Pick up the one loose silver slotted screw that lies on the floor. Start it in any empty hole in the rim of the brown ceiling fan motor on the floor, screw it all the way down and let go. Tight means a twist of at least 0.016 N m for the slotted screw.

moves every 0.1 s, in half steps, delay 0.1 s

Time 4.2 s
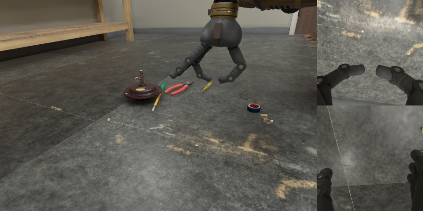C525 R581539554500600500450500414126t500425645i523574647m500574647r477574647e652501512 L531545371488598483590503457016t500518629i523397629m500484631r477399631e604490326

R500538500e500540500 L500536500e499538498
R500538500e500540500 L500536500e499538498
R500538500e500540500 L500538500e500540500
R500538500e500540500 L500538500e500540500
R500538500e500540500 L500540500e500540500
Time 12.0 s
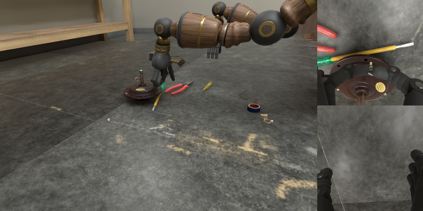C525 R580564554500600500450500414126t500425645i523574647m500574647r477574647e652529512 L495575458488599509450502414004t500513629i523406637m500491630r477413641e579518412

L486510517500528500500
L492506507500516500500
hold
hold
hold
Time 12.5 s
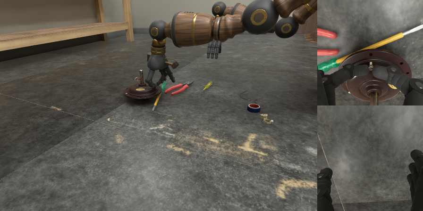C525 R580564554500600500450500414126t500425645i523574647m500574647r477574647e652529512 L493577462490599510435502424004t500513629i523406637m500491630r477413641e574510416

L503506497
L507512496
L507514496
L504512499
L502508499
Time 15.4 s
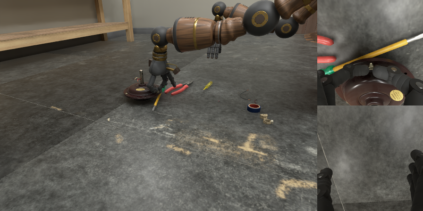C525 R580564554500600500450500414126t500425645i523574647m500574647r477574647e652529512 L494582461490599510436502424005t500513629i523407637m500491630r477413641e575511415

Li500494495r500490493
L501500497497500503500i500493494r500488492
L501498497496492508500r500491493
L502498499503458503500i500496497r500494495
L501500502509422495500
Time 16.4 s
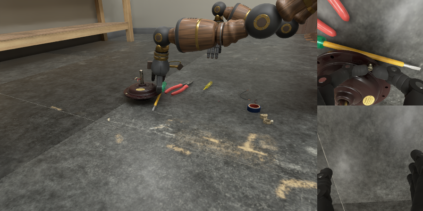C525 R580564554500600500450500414126t500425645i523574647m500574647r477574647e652529512 L494582461486599508503508400004t500512629i523398630m500490630r477397629e577513415

L500500500490582507500t500499499i500500501m500503498r500501501
L500500500488594508500t500497497i500505504m500506496r500505504
L500498500486596509500t500496497i500506505m500509495r500506505
L498498501486598509500i500509507m500508496r500506505
L498498501487584506500i500503502m500506497
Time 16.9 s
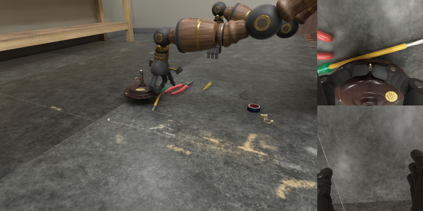C525 R580564554500600500450500414126t500425645i523574647m500574647r477574647e652529512 L494582461486599508438498422003t500512629i523404634m500490630r477401632e577514415

L498498501498514501500t500499499i500496497m500502499r500499499
L501498502509440495500t500501500i500492494m500499500r500497497
L501498502513408494500t500502500m500498500
L500498500512404492500
L500500500514404491500i500497498m500498500r500498499
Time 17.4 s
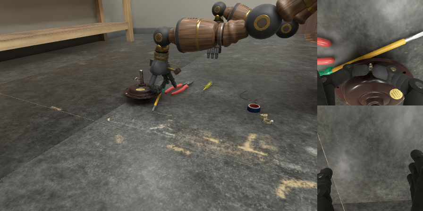C525 R580564554500600500450500414126t500425645i523574647m500574647r477574647e652529512 L494582461486599508443499418005t500513629i523403634m500490630r477402632e577514415

L500500500515404493500t500498499i500495495m500501500r500496497
L500500500509436495500t500494499m500505500
L500498500501484497500
L500498500495534504500t500498500m500502500
L500500500490574507500t500499498i500500501m500503497r500499499
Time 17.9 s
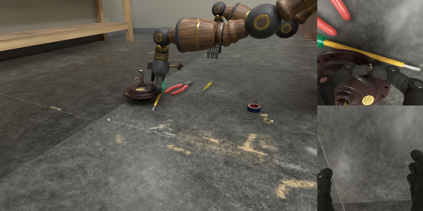C525 R580564554500600500450500414126t500425645i523574647m500574647r477574647e652529512 L494582461487599508503508400003t500511630i523398629m500490631r477399631e577513415

L500500500487592506500t500497497i500503503m500506496r500501501
L500500500487596506500t500495496i500506505m500508495r500505504
L500498500488596508500i500506505r500507506
L500498500486594509500i500505504r500506505
L500498500495538504500t500498498i500500501m500503498r500500501
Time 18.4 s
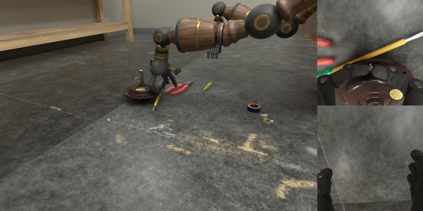C525 R580564554500600500450500414126t500425645i523574647m500574647r477574647e652529512 L494582461487599508428496431003t500512630i523402633m500491630r477404635e577514415

L500498500505460496500t500501500i500496497m500499500r500496496
L500498500513416494500t500502500i500496497m500498500r500495496
L500498500515404493500m500497500r500497498
L500502500512402492500i500499499r500497498
L499498503512404492500i500498498r500497498
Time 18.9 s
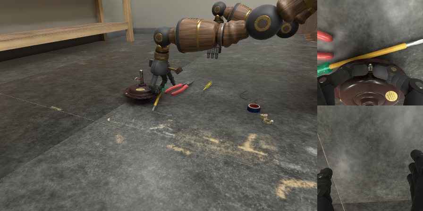C525 R580564554500600500450500414126t500425645i523574647m500574647r477574647e652529512 L494582461486599508453501412006t500513629i523400631m500489630r477401633e577514415

L501498502511424494500t500494499m500505500r500496496
L502500499505468496500i500498498m500505500r500497497
L502500499498518501500m500505500
L500500500491562505500t500499499m500502499
L500500500488588508500t500498497i500502502m500505496r500498499
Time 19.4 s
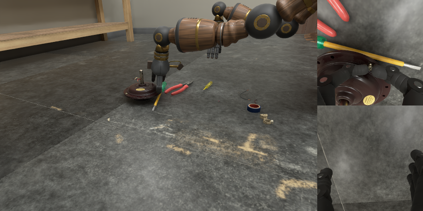C525 R580564554500600500450500414126t500425645i523574647m500574647r477574647e652529512 L494582461486599508496507400003t500511630i523398630m500490632r477400632e577514415

L500500500488598508500t500496496i500506505m500508494r500502502
L498500501486598509500t500495496m500508495r500506505
L498498501486596509500t500494496i500506505
L498498501491560505500t500497498i500501501m500505498r500502501
L500498500504482499500t500499500i500497498m500501500r500496497
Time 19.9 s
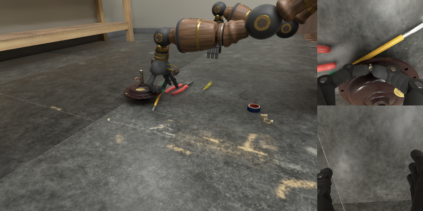C525 R581564554500600500450500414126t500425645i523574647m500574647r477574647e652529512 L494582461486599508420494441003t500512629i523403634m500491630r477404635e577514415

L500498500511424494500t500502500m500499500
L500498500512404492500t500503500m500497500
L499498503514402491500t500502500m500498500
L501500502514404491500i500499499m500498500r500497497
L500500500512414492500t500494499i500497497m500505500r500495496
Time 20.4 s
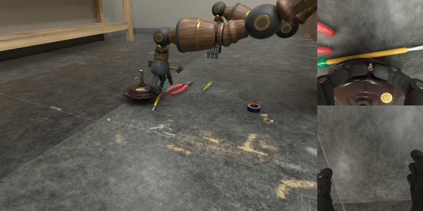C525 R580564554500600500450500414126t500425645i523574647m500574647r477574647e652529512 L494582461486599508465503406007t500514630i523400632m500489631r477402633e577513415

L500500500505454496500
L500498500500502500500m500505500
L502500499493550504500t500499499m500502498
L500500500488584508500t500497497i500498498m500505496r500499499
L500500500488596508500t500496496i500502501m500508494r500503503
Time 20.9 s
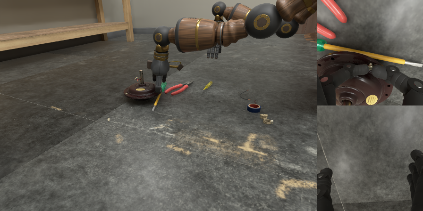C525 R580564554500600500450500414126t500425645i523574647m500574647r477574647e652529512 L494582461486599508487506401003t500512630i523401632m500490632r477399631e577513415

L500500500488598508500t500495497i500505504m500509495r500507505
L500500500486598509500i500506504r500508506
L500498500487578506500t500496498i500502501m500506497r500504503
L498498501498506501500t500499499i500497498m500502499r500498498
L498498501509436495500t500501500i500493495m500499500r500495497
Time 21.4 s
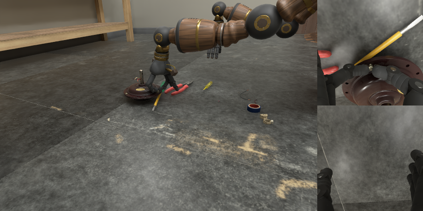C525 R580564554500600500450500414126t500425645i523574647m500574647r477574647e652529512 L494582461486599508415493447003t500512630i523411640m500491631r477407637e577514415

L500498500515408493500t500503500m500497500
L500500500514402491500r500497498
L500502500512402492500t500501500i500496497r500497498
L501498502512406492500i500495496r500497497
L502500499509438495500i500495496r500497497
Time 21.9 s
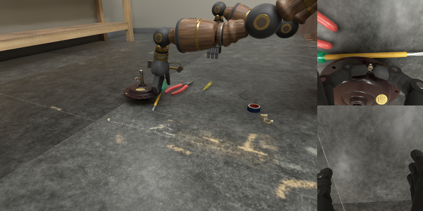C525 R580564554500600500450500414126t500425645i523574647m500574647r477574647e652529512 L494582461486599508478505403008t500514630i523404635m500488631r477401632e577513416

L499498498504476499500t500500499i500496496
Li500497497r500497498
Li500497497
Lt500497500m500503500r500496496
L501500502500506500500t500495500m500505500
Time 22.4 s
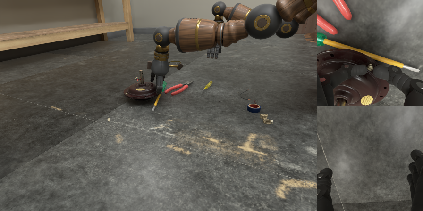C525 R580564554500600500450500414126t500425645i523574647m500574647r477574647e652529512 L494582461486599508506509401008t500514629i523401632m500488631r477400632e577514415

L501500502498512501500m500505500
L498498501495540504500t500498500i500497497m500505500
L498500501490576507500t500499499m500503498r500500501
L500500500486594509500t500497497i500499499m500506496r500504503
L500502500485598507500t500495496i500503502m500508494r500506505
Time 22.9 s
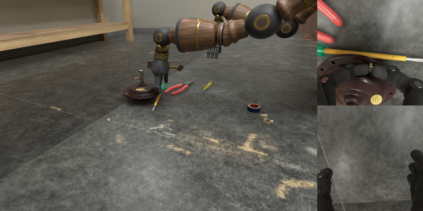C525 R581564554500600500450500414126t500425645i523574647m500574647r477574647e652529512 L494582461486599508474504403003t500512630i523401632m500491632r477397629e577514415

L499500498487598506500i500505504r500509507
L499500498488592508500t500495497m500506496r500504503
L500500500495530504500t500498499i500498499m500503499r500497498
L498498501507452496500t500501500i500495496m500500501r500492494
L500498500512412492500t500502500i500495496m500498500
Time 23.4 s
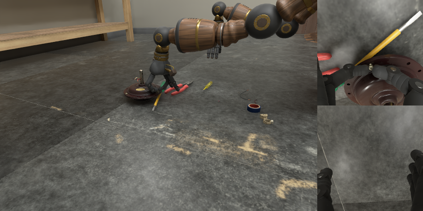C525 R580564554500600500450500414126t500425645i523574647m500574647r477574647e652529512 L494583461486599508417493445004t500512629i523407638m500491630r477409639e577513415

L500500500512402492500t500503500m500498500
L500500500513404494500t500502500m500497500
L501498502515404493500i500497497r500497498
L501500502511428494500t500494500i500495495m500505500r500496496
L500500500503472497500
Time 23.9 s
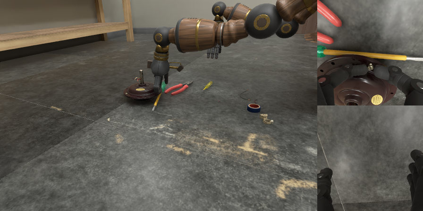C525 R580564554500600500450500414126t500425645i523574647m500574647r477574647e652529512 L494582461486599508491507401009t500515629i523402633m500488631r477401633e577513415

L500498500496522501500
L500500500491568505500t500499498m500502498
L500502500488592508500t500497497i500501501m500505496r500497498
L500502500488598508500i500503503m500506496r500500499
L500500500486598509500i500504503r500502501
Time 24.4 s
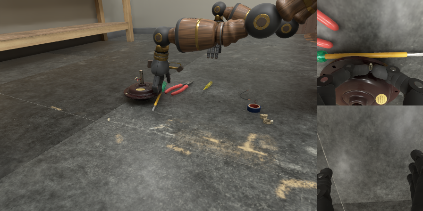C525 R580564554500600500450500414126t500425645i523574647m500574647r477574647e652529512 L494582461486599508462502408003t500512629i523398629m500491631r477401633e577513416

L499500498486596509500t500496497i500506505m500507496r500506504
L499500498493552504500t500498498i500502501m500504498r500502502
L500500500503474497500t500500499i500497498m500500501r500498499
L500498500510420493500t500502500m500498500
L500500500512404492500t500503500m500497500
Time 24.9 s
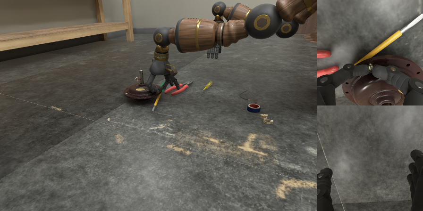C525 R580564554500600500450500414126t500425645i523574647m500574647r477574647e652529512 L494583461486599508422494437003t500512629i523402633m500491631r477403634e577513415

L500500500515404493500t500502500i500499499m500497500r500499499
L501498502515404493500i500499499r500498498
L500498500512416492500t500494500i500498499m500505500r500496496
hold
L500500500498508501500m500505500
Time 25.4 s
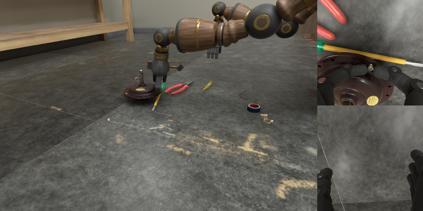C525 R580564554500600500450500414126t500425645i523574647m500574647r477574647e652529512 L494582461487599508500508400007t500514629i523398629m500489631r477400631e576513415

L500500500493554504500t500499499m500502499
L500502500488586508500t500498497i500501500m500505496r500502502
L500502500486598509500t500496496i500503503m500508494r500504504
L500500500486598509500t500495496i500506505m500509494r500506505
L500500500488596508500i500506505m500509495r500506505
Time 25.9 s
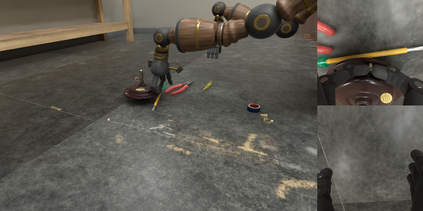C525 R580564554500600500450500414126t500425645i523574647m500574647r477574647e652529512 L494582461486599508450500414003t500512629i523401633m500491631r477399630e577513415

L500500500489572506500t500496498i500503503m500506497r500503502
L500500500500498500500t500499500i500498499m500501500r500498498
L500500500509432495500t500501500i500496497m500499500r500496497
L500500500512406492500t500503500m500497500r500496497
L500500500514404491500
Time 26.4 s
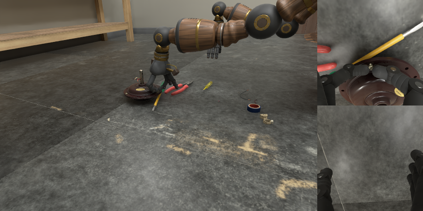C525 R580564554500600500450500414126t500425645i523574647m500574647r477574647e652529512 L494583461486599508431496428004t500512630i523404635m500491630r477402633e577514415

L500498500514404491500t500502500i500499499
L500498500512408492500t500495499i500495495m500503500r500497498
L501498502507446496500t500494499m500505500
L501500502502492499500t500494499
L500500500495540504500t500500499m500501499
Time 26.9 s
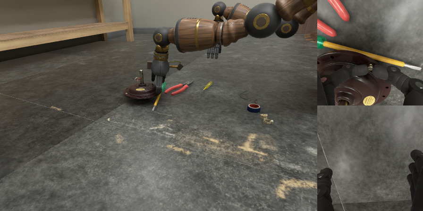C525 R580564554500600500450500414126t500425645i523574647m500574647r477574647e652529512 L494583461487599508503508400004t500512629i523402634m500490631r477398629e576513416

L500500500490580507500t500498498i500496496m500504497r500500499
L500500500488596508500t500496497i500499499m500507496r500502502
L500500500486598509500t500495497i500503502m500508495r500506505
L500500500486598509500i500505504r500507505
L498500501487588506500i500502502m500507496r500505504
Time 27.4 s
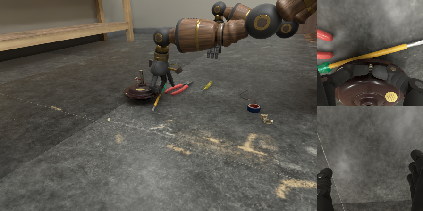C525 R580564554500600500450500414126t500425645i523574647m500574647r477574647e652529512 L494583461486599508439498421004t500512629i523405636m500491630r477402633e577514415

L498500501496522501500t500498499i500497498m500503499r500499499
L500498500507446496500t500501500i500495496m500499500r500495496
L500500500513410494500t500502500i500496497m500498500
L500500500515402493500t500502500r500496497
L500498500514402491500i500496497m500498500r500495496
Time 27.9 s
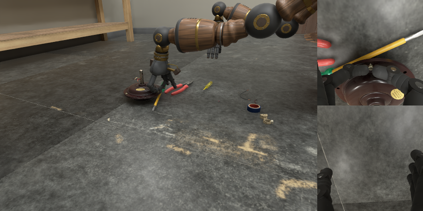C525 R580564554500600500450500414126t500425645i523574647m500574647r477574647e652529512 L494583461486599508440498420005t500513629i523406637m500490630r477405636e577513416

L500498500514404491500t500498499i500493494m500501500r500493494
L501498502509434495500t500494499i500493494m500505500
L500500500502478499500
L500500500496526501500t500501500m500505500r500498498
L500500500491570505500t500499499i500499499m500503498
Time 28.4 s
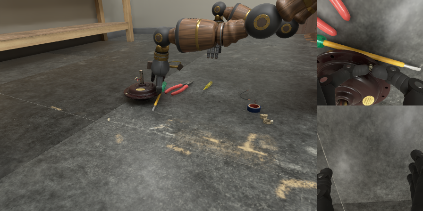C525 R580564554500600500450500414126t500425645i523574647m500574647r477574647e652529512 L494582461486599508503508400003t500512630i523399631m500490631r477399631e577513416

L500500500488592508500t500496497i500502502m500506496r500501501
L499500498486598509500t500494496i500506505m500507494r500505504
L499500498486598509500i500507505r500507506
L497500499486596509500i500506505m500507496r500507505
L498498501493546504500t500498498i500499500m500504498r500501501
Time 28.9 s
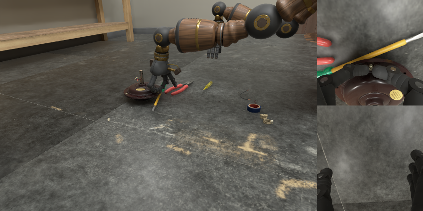C525 R580564554500600500450500414126t500425645i523574647m500574647r477574647e652529512 L494583461486599508429496430003t500512629i523403634m500491630r477404635e577514415

L500498500505466496500t500501500i500495497m500500501r500495496
L500498500512416492500t500502500m500499500
L500498500512404492500t500503500m500498500
L501500502512404492500t500502500m500498500
L501500502515404493500i500499499m500498500r500498498
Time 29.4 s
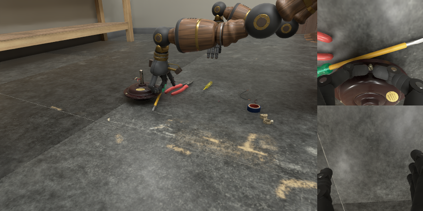C525 R580564554500600500450500414126t500425645i523574647m500574647r477574647e652529512 L494583461487599508452500412006t500513629i523401632m500490630r477403634e576513416

L500498500513418494500i500498499r500496497
L500500500505456496500i500498498
hold
Li500499499r500496496
hold
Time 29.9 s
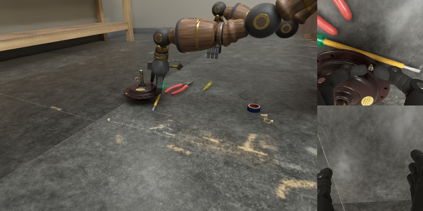C525 R580564554500600500450500414126t500425645i523574647m500574647r477574647e652529512 L494583461486599508506508401008t500514629i523399630m500488631r477401632e576513416

L500498500500502500500t500495500m500505500
L500498500500506500500
L499498498497524503500t500495500m500505500
L500498500493560504500t500500499m500501499
L500500500487588506500t500498498i500501501m500504497r500496497
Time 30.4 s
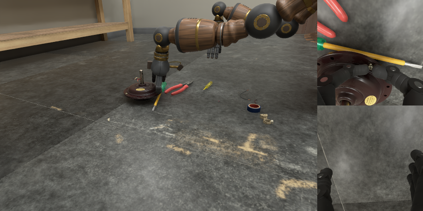C525 R580564554500600500450500414126t500425645i523574647m500574647r477574647e652529512 L494582461486599508491507401003t500512630i523398629m500491631r477402633e577513416

L500500500486596509500t500496496i500505504m500507495r500499499
L500500500488596508500t500495497i500506505m500509495r500504503
L499498498488596508500i500506505r500506505
L497498499491566505500t500497498i500502502m500505497r500502502
L498498501500490500500t500499500i500497498m500501500r500497498
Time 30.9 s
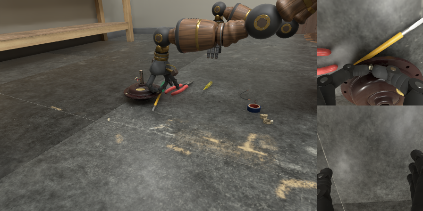C525 R580564554500600500450500414126t500425645i523574647m500574647r477574647e652529512 L494583461487599508417493444003t500512629i523404634m500491630r477404635e577514415

L498498501509428495500t500501500i500496497m500499500r500496497
L500500500515406493500t500503500m500498500
L500500500514402491500t500502500i500498498
L500500500514402491500m500498500r500498499
L501496502512412492500t500495499i500498498m500504500r500496497
